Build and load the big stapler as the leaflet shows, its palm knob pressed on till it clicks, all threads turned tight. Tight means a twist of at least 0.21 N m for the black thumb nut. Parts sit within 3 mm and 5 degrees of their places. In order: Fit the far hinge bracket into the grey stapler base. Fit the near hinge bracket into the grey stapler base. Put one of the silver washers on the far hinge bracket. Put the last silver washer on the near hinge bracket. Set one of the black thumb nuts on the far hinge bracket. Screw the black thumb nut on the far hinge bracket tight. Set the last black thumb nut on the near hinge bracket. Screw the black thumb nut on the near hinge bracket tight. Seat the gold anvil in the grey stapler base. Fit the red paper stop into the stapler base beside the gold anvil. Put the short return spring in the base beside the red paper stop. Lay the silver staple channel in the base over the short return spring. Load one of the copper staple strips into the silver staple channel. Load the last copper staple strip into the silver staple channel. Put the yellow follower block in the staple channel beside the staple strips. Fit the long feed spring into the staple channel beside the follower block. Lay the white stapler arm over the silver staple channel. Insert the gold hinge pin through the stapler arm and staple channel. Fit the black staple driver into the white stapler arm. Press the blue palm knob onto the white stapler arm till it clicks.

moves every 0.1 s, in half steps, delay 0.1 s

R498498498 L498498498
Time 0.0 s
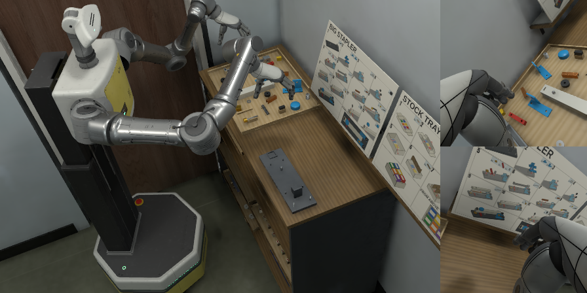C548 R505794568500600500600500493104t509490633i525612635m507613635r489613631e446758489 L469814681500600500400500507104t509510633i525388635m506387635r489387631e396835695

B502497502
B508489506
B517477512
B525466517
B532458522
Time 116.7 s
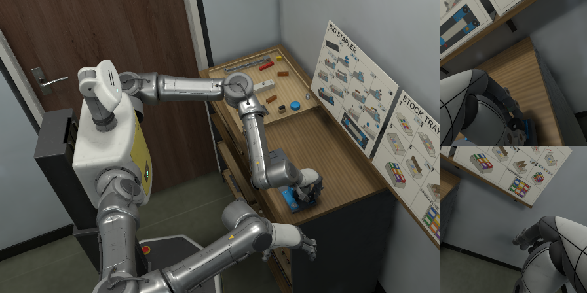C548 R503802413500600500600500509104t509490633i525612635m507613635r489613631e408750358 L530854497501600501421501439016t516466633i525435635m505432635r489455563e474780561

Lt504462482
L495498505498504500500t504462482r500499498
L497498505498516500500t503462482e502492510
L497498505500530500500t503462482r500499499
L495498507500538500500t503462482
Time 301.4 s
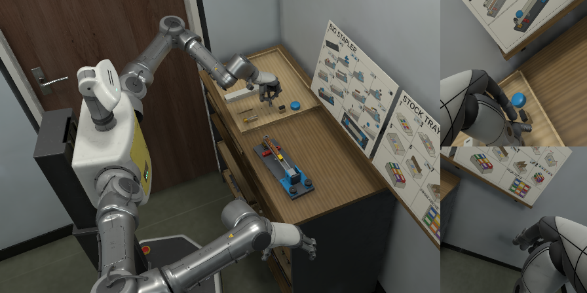C548 R503802413500600500600500509104t509490633i525612635m507613635r489613631e408750358 L505836605499600502407500464000t518460622i519438623m507452571r489454564e417780654

L539496391
L531498389502498500500e598530434
L520498387504498499500e594526426
L514498384504496501500e591522421
L505500383e584524416
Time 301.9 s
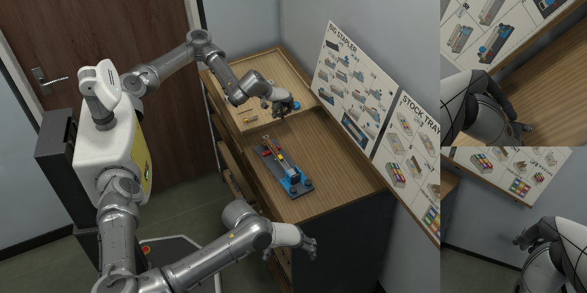C548 R503802413500600500600500509104t509490633i525612635m507613635r489613631e408749358 L513835576497600505408500461000t518460622i519438624m507452571r489454564e442788636

L500498384502498502500e578518413
L490500386502498502500e571514410
L487500384502498502500e569498406
L486508387502498502500e566468405
L488514397502498500500e559446410
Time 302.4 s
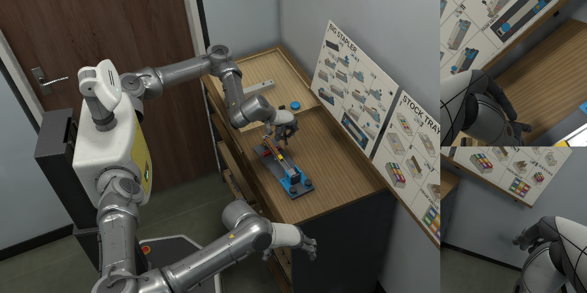C548 R503802413500600500600500509104t509490633i525612635m507613635r489613631e408749358 L512835546496600508409499459000t518460622i519438624m507452571r489454564e461788613

L492528430502498500500e541456432
L494538465e520488462
L496536491
L496526501
L496512503
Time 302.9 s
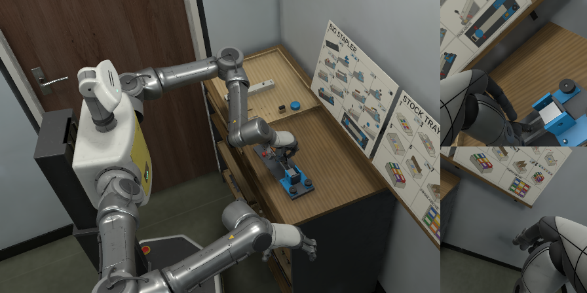C548 R503802413500600500600500509104t509490633i525612635m507613635r489613631e408749358 L511843533495599509409500458000t518460622i519438624m507452571r489454564e466784604

hold
hold
hold
hold
hold
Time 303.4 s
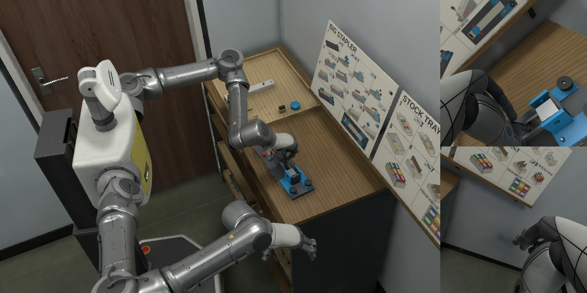C548 R503802413500600500600500509104t509490633i525612635m507613635r489613631e408749358 L511844533495599509409500458000t518460622i519438624m507452571r489454564e466784604

L499498504
hold
hold
L496498503
hold
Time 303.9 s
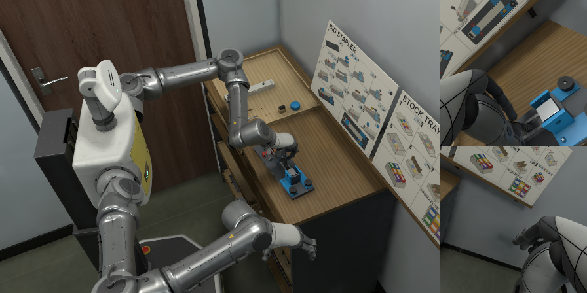C548 R503802413500600500600500509104t509490633i525612635m507613635r489613631e408749358 L511844533495599509409499458000t518460622i519438624m507452571r489454564e466784604

hold
hold
L496504501
L496510499500502500500
L496512499
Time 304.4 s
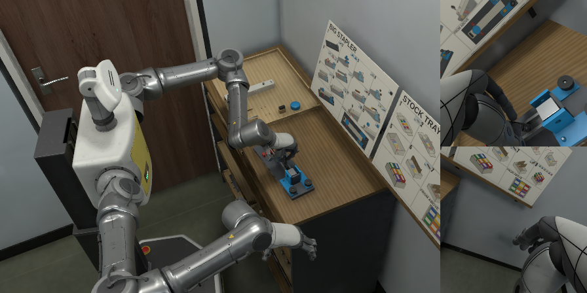C548 R503802413500600500600500509104t509490633i525612635m507613635r489613631e408749358 L511845533495599509409500458000t518460622i519438624m507452571r489454564e466785604

L498510500
L500506500
L500504498
L499502496
L499502496t500498500m500500501
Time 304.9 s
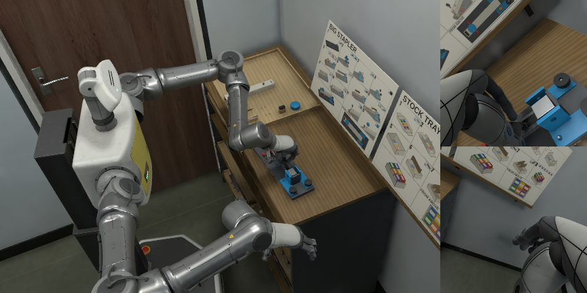C548 R503802413500600500600500509104t509490633i525612635m507613635r489613631e408749358 L511847532495599509409499459000t518458621i519440623m507452571r489454564e466786603

L500502498t500499500m500501502r500501501
L498506500t500501501i500499501m500501509r500502508
L496506503t500497501i500503502
Li500503501
Lt500501500i500504500
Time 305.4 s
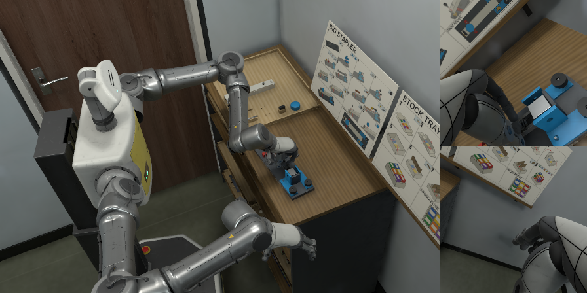C548 R503802413500600500600500509104t509490633i525612635m507613635r489613631e408749358 L511848532496599509409500459000t518458623i519441624m507453580r489457571e466787603

Lt500498499i500502499
L498498502t501496498i501504497m500500497r500500497
hold
Lm500500496r500500497
Lm500500497r500500497
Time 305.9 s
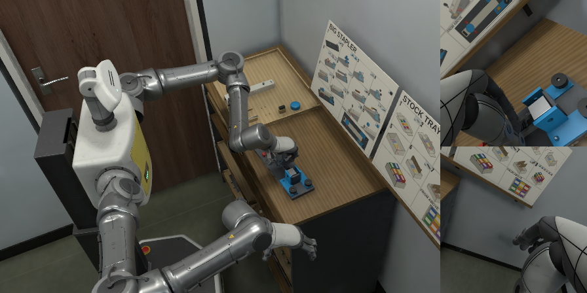C548 R503802413500600500600500509104t509490633i525612635m507613635r489613631e408749358 L511848532495599509409499459000t519456622i520443622m507453577r489456568e466787603

Lm500500497r500500497
L496492503i500501500m500500497r500500497
L495476507498500498500t500498500r500499498
L492462514495500497500
L485462527493500495500r500499500
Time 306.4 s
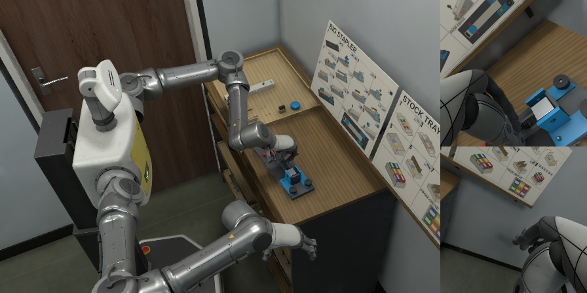C548 R503802413500600500600500509104t509490633i525612635m507613635r489613631e408749358 L511844533496600508409500459000t519456622i520442623m507453573r489456564e465785605

L479470540491500496500i500502499m500500501
L475484551491500497500t500498499
L475494553493500497500e468494557
L476498549493500497500
L481498540495500497500
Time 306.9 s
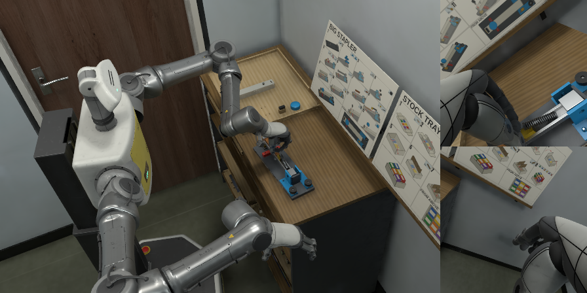C548 R503802413500600500600500509104t509490633i525612635m507613635r489613631e408749358 L505840544500600501409500459000t519456622i519442623m507453573r489455565e458783619

L488500523
hold
hold
hold
L498498502
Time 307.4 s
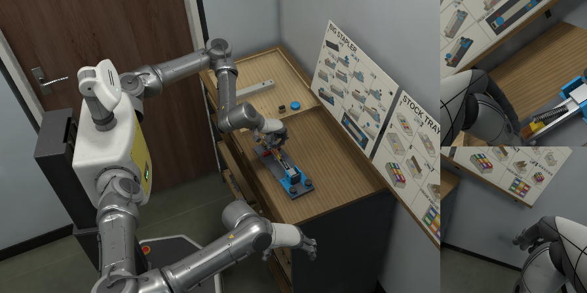C548 R503802413500600500600500509104t509490633i525612635m507613635r489613631e408749358 L504840547500600500409501459000t519456622i519442623m507453573r489455565e456784622

hold
L498504502
L500514502
L504522499
L504524499
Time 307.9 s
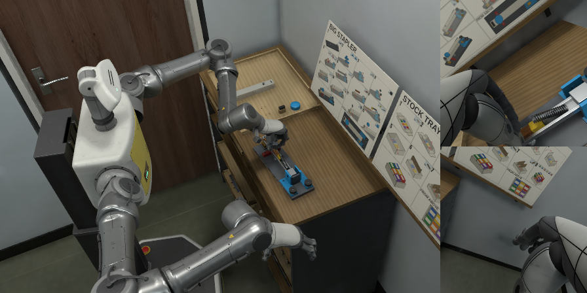C548 R503802413500600500600500509104t509490633i525612635m507613635r489613631e408749358 L505844546500600500409500459000t519456622i519442623m507453573r489455565e456785622

L505520495
L505516493
L504508489
L504504489
L503498491
